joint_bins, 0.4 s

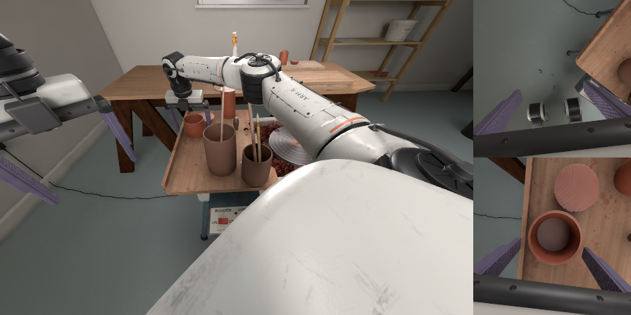R joints 96 29 -106 39 -84 81 -124, 656 -378 46, 11 -12 -99, -73 -69 0, 128. L joints 113 3 -92 70 112 -97 68, 466 -28 196, 0 0 -100, 0 -100 0, 128. Torso joints 65. Camera 124 -61 437, 47 -54 -70, -75 -66 0

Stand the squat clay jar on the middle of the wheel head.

124 114 124 100 120 123 137 255 128 128 128 128 128 128 128 255 128
